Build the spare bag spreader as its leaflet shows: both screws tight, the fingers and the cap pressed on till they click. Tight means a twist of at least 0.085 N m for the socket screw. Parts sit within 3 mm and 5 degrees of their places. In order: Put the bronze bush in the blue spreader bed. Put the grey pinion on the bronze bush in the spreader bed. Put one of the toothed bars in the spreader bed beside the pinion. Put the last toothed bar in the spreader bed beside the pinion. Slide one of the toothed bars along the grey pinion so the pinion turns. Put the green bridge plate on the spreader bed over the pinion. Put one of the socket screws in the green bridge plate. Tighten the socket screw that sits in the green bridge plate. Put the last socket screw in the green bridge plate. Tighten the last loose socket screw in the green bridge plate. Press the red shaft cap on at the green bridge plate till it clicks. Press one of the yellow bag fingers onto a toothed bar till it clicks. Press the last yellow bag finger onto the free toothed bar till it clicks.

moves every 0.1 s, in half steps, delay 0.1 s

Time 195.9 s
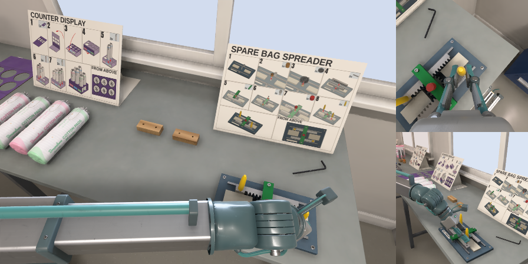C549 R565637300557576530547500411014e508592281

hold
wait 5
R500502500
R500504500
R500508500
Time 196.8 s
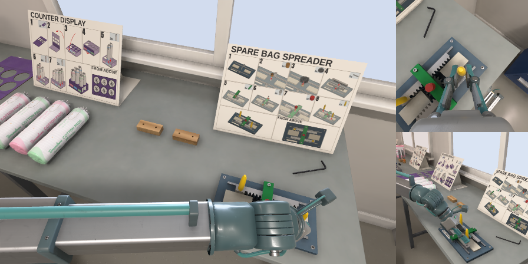C549 R565637300557576530547500412014e508593281

R500508500
R500510500
R500510500
hold
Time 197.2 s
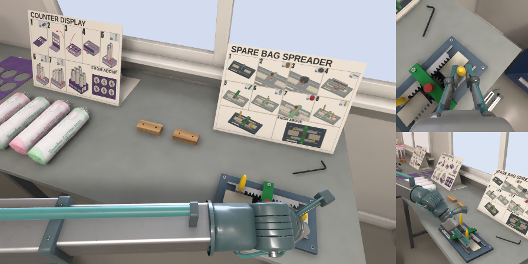C549 R565639300557576530547500412014e508594281

hold
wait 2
R500506500
R500512500
R500516500
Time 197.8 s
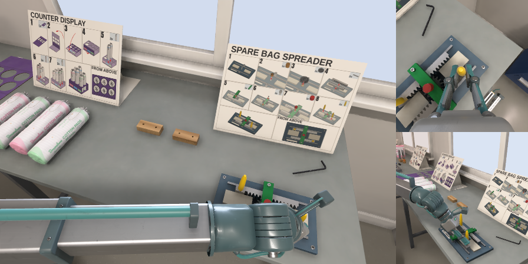C549 R565640300557576530547500412014e508595281

R500516500
R500512500
R500510500
hold
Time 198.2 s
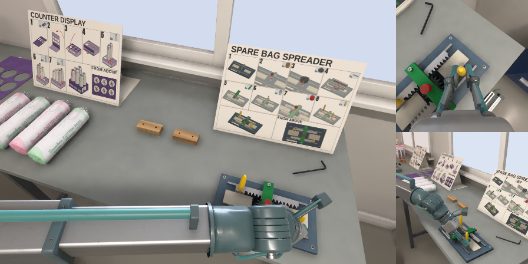C549 R565641300557576530547500412014e508597281

R500510500
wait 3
R500506500
R500504500
R500500500
R500498500
hold
hold
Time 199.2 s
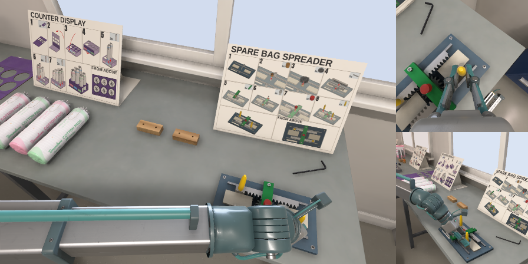C549 R565641300557576530547500412014e508596281

hold
hold
R500498500500500500514
hold
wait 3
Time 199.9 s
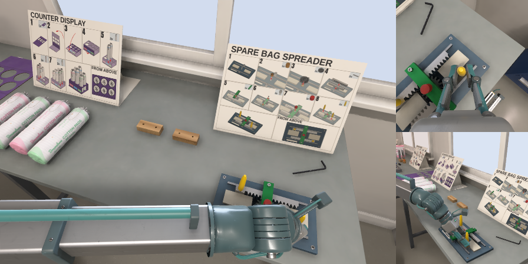C549 R565641300557576530547500411028e508596281

hold
R497498497
R487486494
R473468485
R451444477500500500503
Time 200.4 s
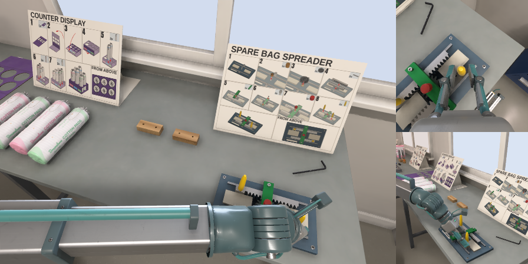C549 R565640299557576530547500412028e506595281

R434422470500500500517
R423402471
R419392475500500500531
R421388482
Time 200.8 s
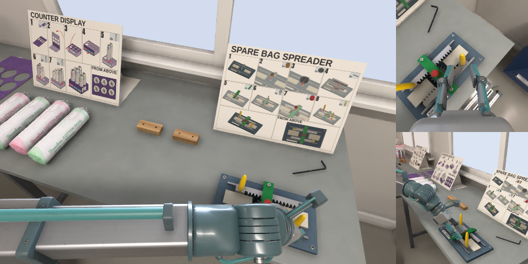C549 R554628295557576530547500412048e495583277

R427392487499500502516
R438408492
R453428494
R471456497
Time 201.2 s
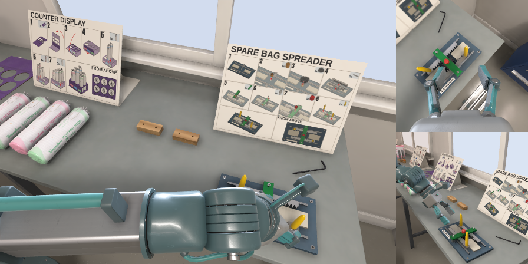C549 R543612293557577530546500411070e485569276

R486478498
hold
hold
hold
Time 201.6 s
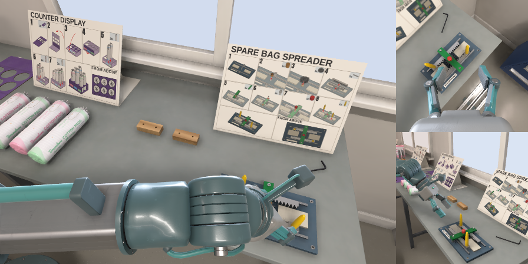C549 R541608293557577530546500411070e483567275

hold
hold
hold
hold
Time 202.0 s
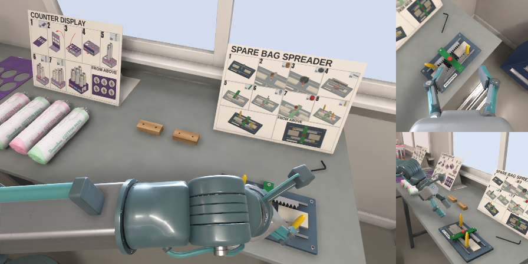C549 R540607293557577530547500411070e483567275

hold
hold
hold
hold
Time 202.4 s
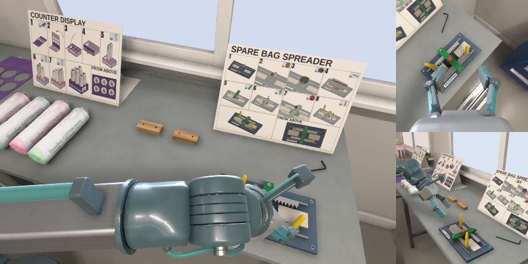C549 R541607293557577530547500411070e483567275

done
